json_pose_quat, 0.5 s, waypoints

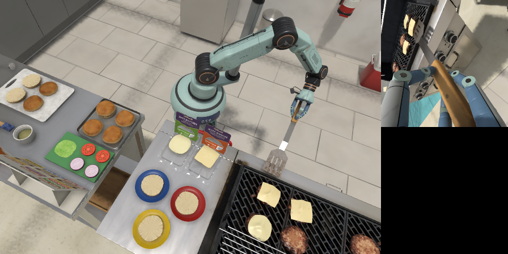R 315 390 97, 52 -55 -65, -45 48 -76, 13, tips 0 -28 145, 4 7 146, -5 6 146. Base. Camera 790 -442 1121, -49 24 -84, 35 93 5
{"arm": {"position": [0.315, 0.390, 0.097], "rotation": [0.154, -0.334, 0.846, -0.387], "gripper": 0.013, "thumb": [0.000, -0.028, 0.145], "index": [0.004, 0.007, 0.146], "middle": [-0.005, 0.006, 0.146]}, "base": [0.000, 0.000, 0.000]}

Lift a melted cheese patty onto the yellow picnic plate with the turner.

{"arm": {"rotation": [0.154, -0.334, 0.845, -0.387], "gripper": 0.044, "thumb": [0.000, -0.015, 0.141], "index": [-0.035, -0.012, 0.104], "middle": [0.036, -0.016, 0.098]}}
